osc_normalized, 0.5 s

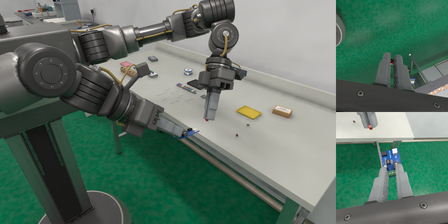R 529 232 239, 34 71 -61, 90 -7 42, 14. L 517 370 213, 27 -47 -84, 83 -32 45, 7. Camera 827 -25 538, -66 53 -54, 64 77 -2

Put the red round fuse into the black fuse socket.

[0.006, -0.003, 0.001, 0.000, 0.000, 0.000, 1.00, 0.025, -0.319, 0.202, -0.393, 0.141, 0.078, 1.00]
